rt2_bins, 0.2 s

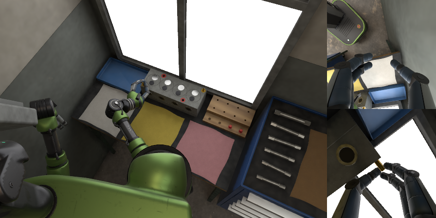R 679 -120 133, 92 -34 -19, 39 76 52, 0, tips 0 -9 145, 12 13 147, -12 3 145. L 468 269 214, 0 0 -100, 76 64 0, 40, tips 0 29 146, 12 -28 147, -12 -28 147. Base. Camera -28 -263 1247, 44 4 -90, -6 -100 -7

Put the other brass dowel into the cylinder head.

0 128 128 126 128 128 128 255 128 128 128 128 128 128 128 128 128 128 128 128 128 128 128 174 128 128 128 128 128 128 128 128 128 128 128 128
